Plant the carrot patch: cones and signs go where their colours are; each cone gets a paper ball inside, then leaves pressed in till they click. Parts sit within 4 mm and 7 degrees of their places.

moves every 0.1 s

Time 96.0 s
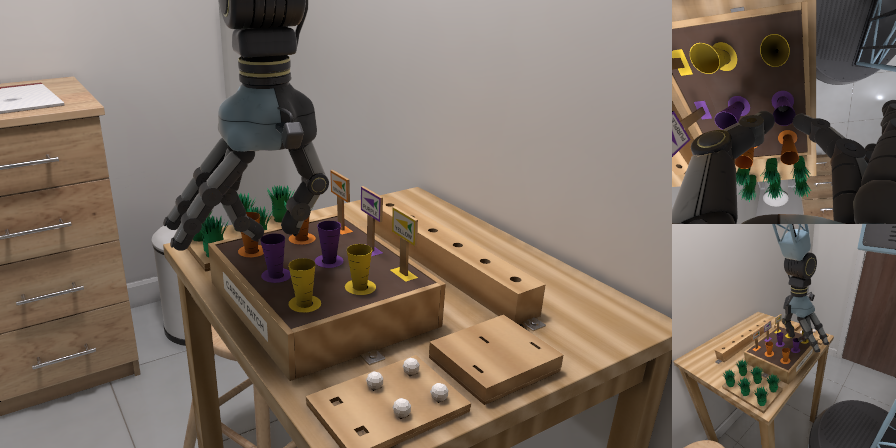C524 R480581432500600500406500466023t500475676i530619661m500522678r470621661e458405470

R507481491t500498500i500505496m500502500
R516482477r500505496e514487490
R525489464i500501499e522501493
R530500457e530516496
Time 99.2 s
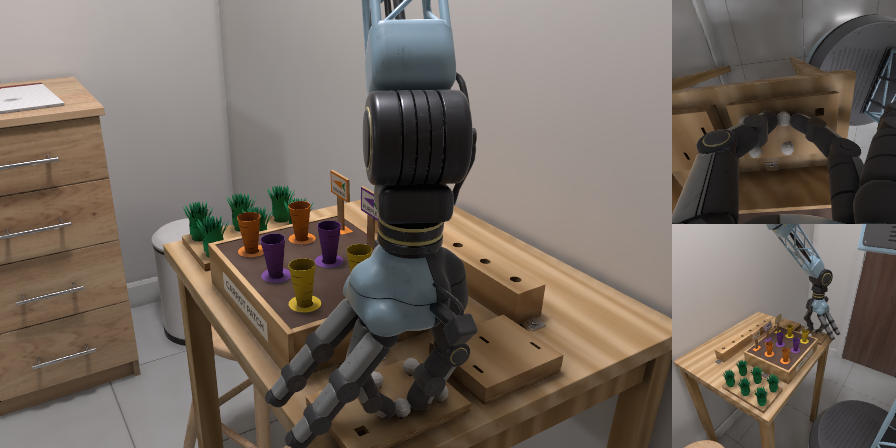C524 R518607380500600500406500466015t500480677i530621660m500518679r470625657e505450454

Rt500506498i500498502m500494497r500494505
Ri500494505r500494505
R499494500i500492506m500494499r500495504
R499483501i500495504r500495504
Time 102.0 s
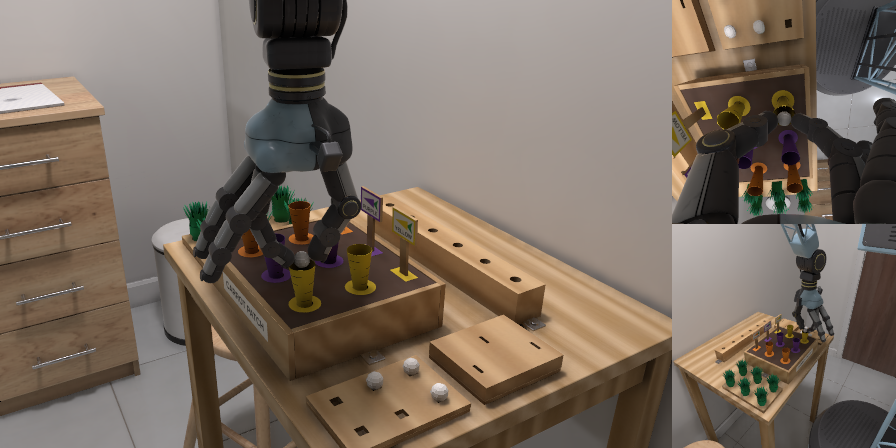C524 R491581415500600500406500467016t500480676i530611667m500520679r470610668e469412469

Rt500497500m500503500
Rt500495499i500504497m500504499r500505497
Ri500509494m500503499r500510493
Ri500511492m500501499r500511492
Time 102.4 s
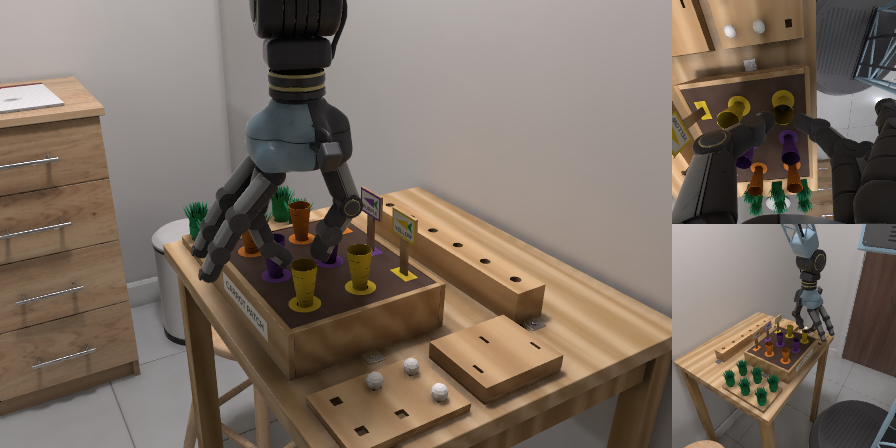C524 R491581415500600500406500467023t500476676i530614665m500523678r470614666e469412469

Rt500499500i500509493r500509493
Ri500505496r500506495
R502497498t500499500i500504496r500504497
R505491494r500503498
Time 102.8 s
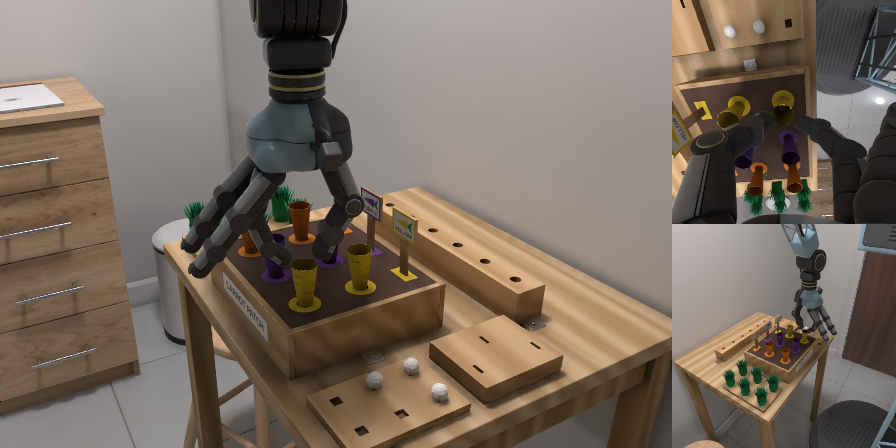C524 R491581414500600500406500467024t500475676i530623659m500523678r470623658e470412469

R512490486i500502498m500501500
R523499474t500499500
R531513465
R534523463m500501500
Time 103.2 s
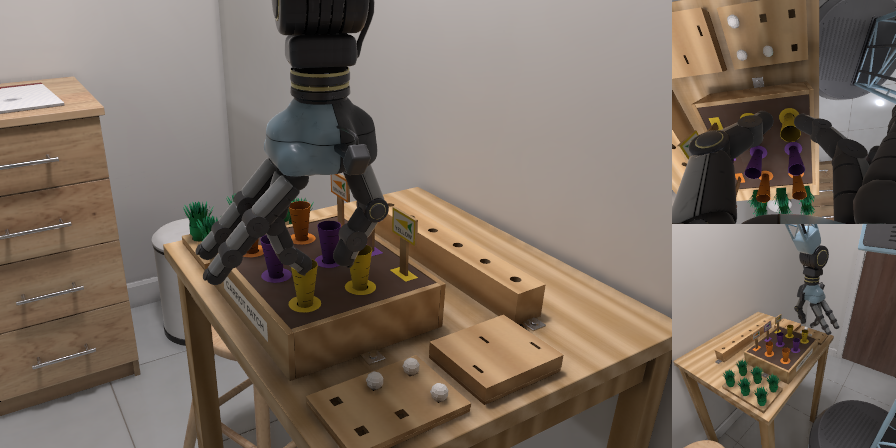C524 R499581406500600500406500467026t500474676i530625657m500523678r470623658e479415465

R531529465r500502498
R526533470
R519532476
R512526486
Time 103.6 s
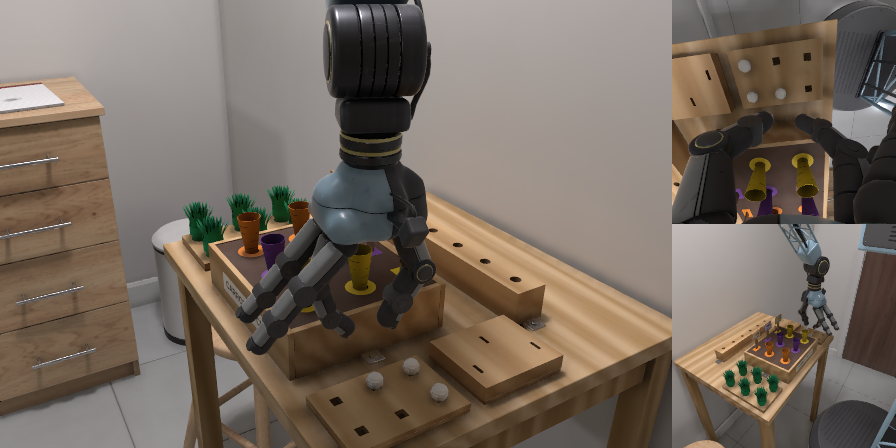C524 R510593393499600500406500467027t500474676i530625657m500524678r470623659e494432461

R506517493
R502508498
hold
hold
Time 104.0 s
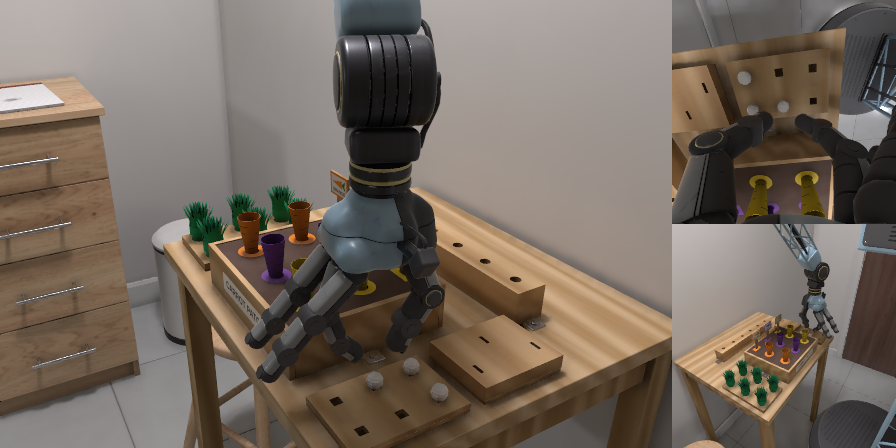C524 R511598392500600500406500467027t500474676i530625657m500524678r470623659e495437461

R500507500e497510503
R500515500500499500500
R500520500
R500519499t500502500m500498500r500502498
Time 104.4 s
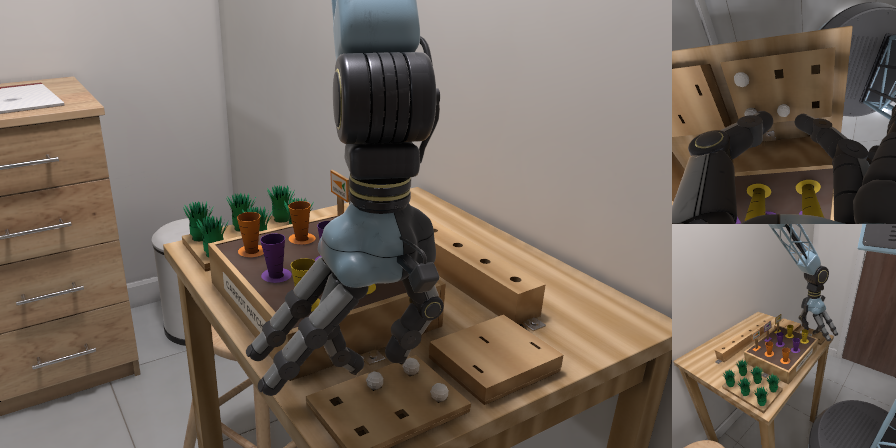C524 R511603392500600500406500466027t500474676i530625657m500524678r470623659e495443461

R500515499t500502499i500498502m500496499r500501499
R500510499t500501500i500501500m500499500r500502498
R500505500t500504500m500496500
R500503500m500496500
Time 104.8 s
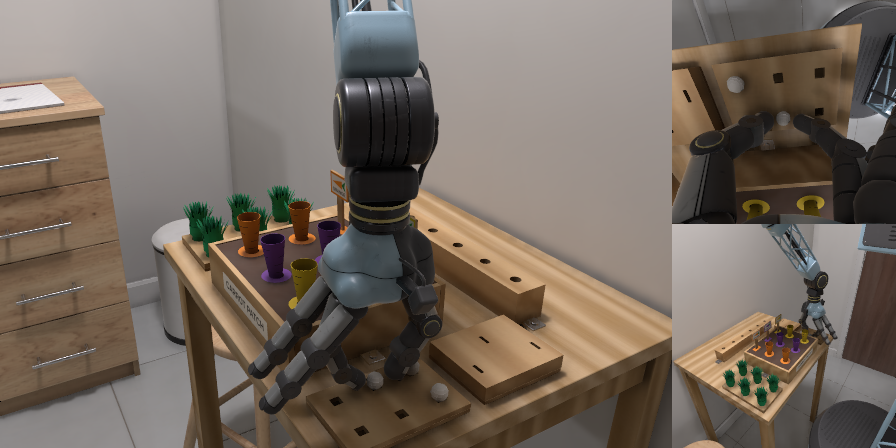C524 R511607391500600500406500466023t500476676i530625657m500522678r470622659e495448461

Rt500504500
Rt500504500m500495500
Rt500504500m500496500
Rt500499500m500499500
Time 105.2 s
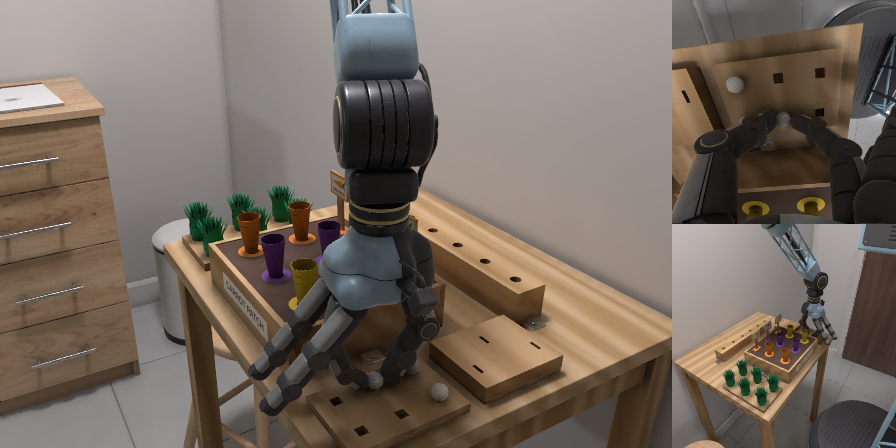C524 R511608392500600500406500466015t500479676i530624657m500518678r470622659e495448461

Rt500502499i500498501m500496498r500501499
Ri500496503r500498501
Rt500504499i500495504m500495498r500497502
R500495500i500498502m500496499r500497502
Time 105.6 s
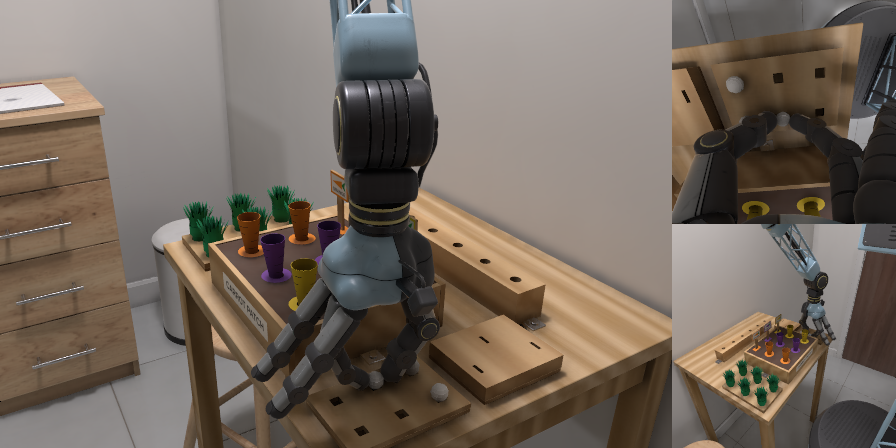C524 R511608392500600500406500466014t500479676i530617664m500517678r470617664e495448461

R500486500
R500473501i500502498r500503498
R499460502500499500500i500501499r500504497
R499451505500498500500
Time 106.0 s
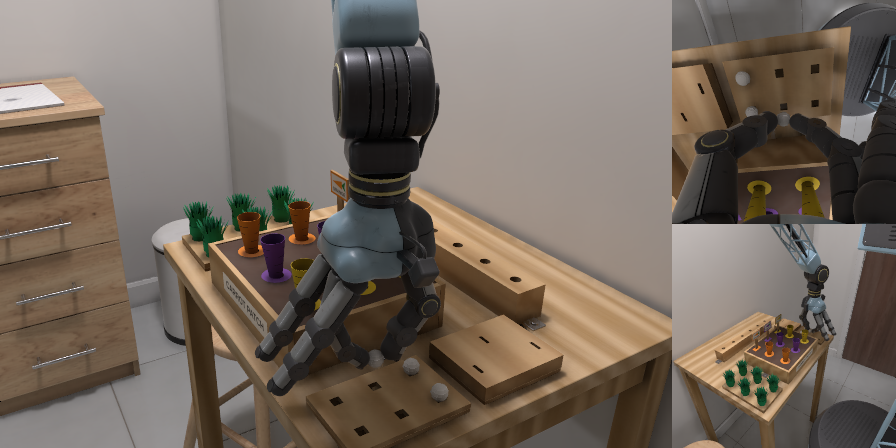C524 R511598392500600500406500465014t500480676i530614666m500517678r470614666e494438462

R498448509500497500500
R496449515500496500500
R494452522500496500500
R492458531500496500500
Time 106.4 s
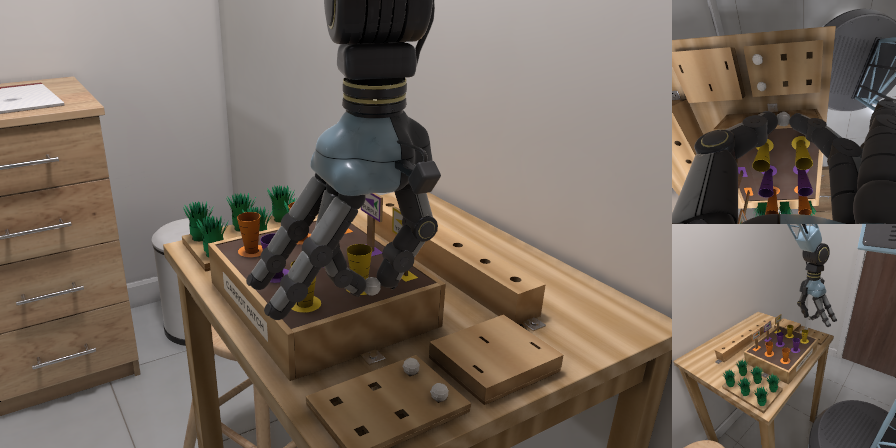C524 R510577397501600500408501461014t500480676i530614666m500517678r470615666e487415461

R491466539500496500500
R489477546500496501500e468458498
R487489550500496501500e470470501
R486499551500496500500
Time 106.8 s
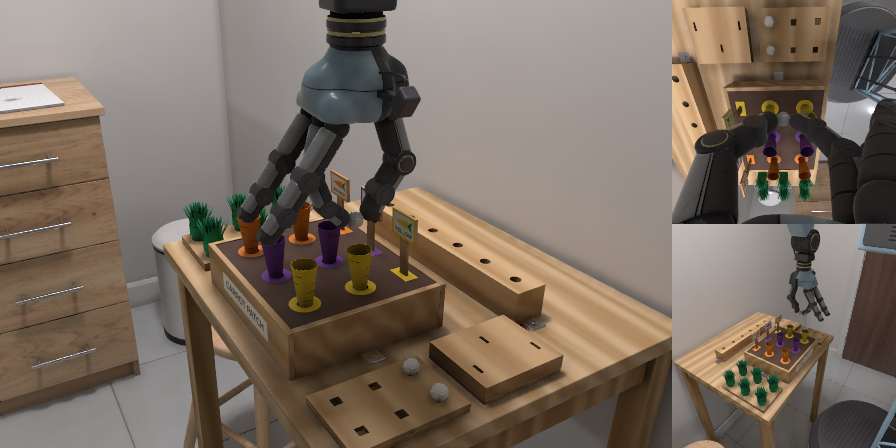C524 R505567415500600500410500456014t500480676i530614666m500517678r470615666e474397460

R487507552500496500500
R487513549500497500500
R489516545500497500500
R490515537
